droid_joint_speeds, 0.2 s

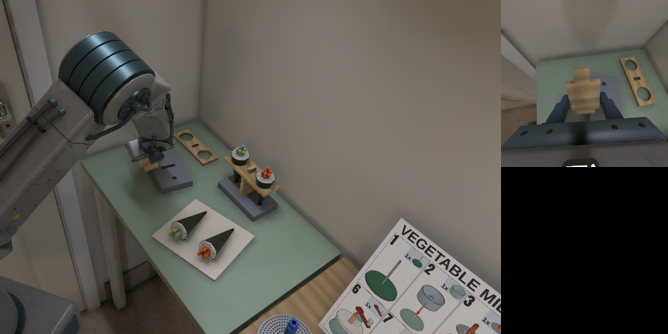R joints 45 42 36 114 47 13 65, 611 -44 98, 49 39 -78, 73 -67 13, 57. Torso joints 517. Base. Camera -149 -454 820, 75 12 -66, 27 -95 13

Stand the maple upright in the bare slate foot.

[-0.01, 0.33, -0.06, -0.49, -0.06, 0.21, -0.09, 0.56, 0.000, 0.000, 0.000, 0.00]
